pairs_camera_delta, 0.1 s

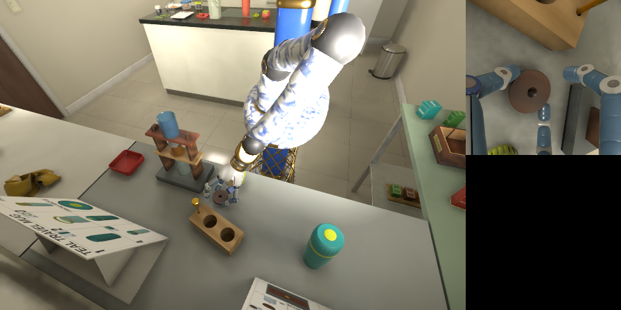R -58 147 756, -49 74 45, -72 -64 27, 61, tips 0 -40 146, 30 18 145, -34 21 146. Base. Camera 679, -5 -68 -73

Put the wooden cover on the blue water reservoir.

position x=+0 y=+0 z=+0 grip=-16 thumb thumb_x=+0 thumb_y=+6 thumb_z=-1 index index_x=-2 index_y=-1 index_z=+0 middle middle_x=+4 middle_y=-6 middle_z=-1 | base forward=+0 left=+0 turn_left=+0.0
